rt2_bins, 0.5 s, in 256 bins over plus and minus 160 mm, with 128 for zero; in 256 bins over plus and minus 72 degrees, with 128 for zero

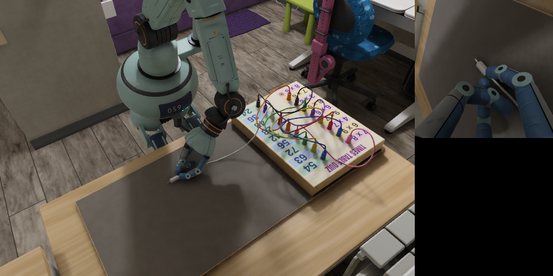R 388 -179 34, 0 -73 -69, 1 69 -73, 19, tips 0 29 102, 10 6 147, -11 6 147. Base. Camera 948 -386 780, -61 34 -72, 54 84 -7

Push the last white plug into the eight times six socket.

0 129 127 117 128 128 128 219 128 128 129 127 130 129 128 130 129 128 128 128
